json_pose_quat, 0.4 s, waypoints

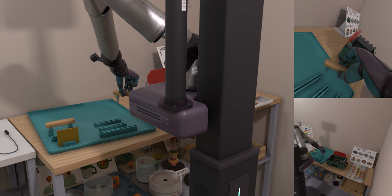R 472 -23 153, 22 -11 -97, 40 -90 19, 17, tips 15 32 124, 23 63 125, 7 63 125, -10 42 56, -22 42 51. Base. Camera -650 665 520, 78 -56 -29, -59 -81 -1
{"arm": {"position": [0.472, -0.023, 0.153], "rotation": [0.075, 0.969, 0.215, 0.095], "gripper": 0.017, "thumb": [0.015, 0.032, 0.124], "index": [0.023, 0.063, 0.125], "middle": [0.007, 0.063, 0.125], "ring": [-0.010, 0.042, 0.056], "little": [-0.022, 0.042, 0.051]}, "base": [0.000, 0.000, 0.000]}

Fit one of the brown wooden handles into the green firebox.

{"arm": {"position": [0.454, -0.114, 0.158], "rotation": [0.102, 0.989, 0.060, 0.085], "gripper": 0.002, "thumb": [0.016, 0.042, 0.122], "index": [0.023, 0.059, 0.124], "middle": [0.006, 0.059, 0.123], "ring": [-0.011, 0.043, 0.056]}}
